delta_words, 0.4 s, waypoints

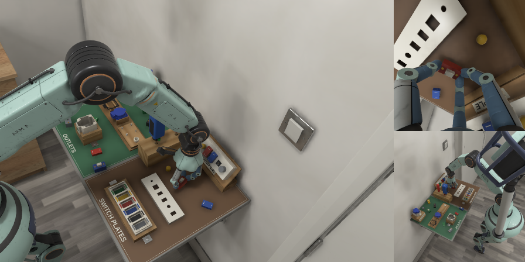R 89 935 622, 1 100 0, 61 0 79, 28, tips 0 -46 147, 8 6 147, -8 6 147. Base. Camera 1776, 10 74 66, 99 -14 0

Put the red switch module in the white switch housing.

R left 76 up 16 near 6 cw 7 close 15t500511498i496494497m504494497 B500500500
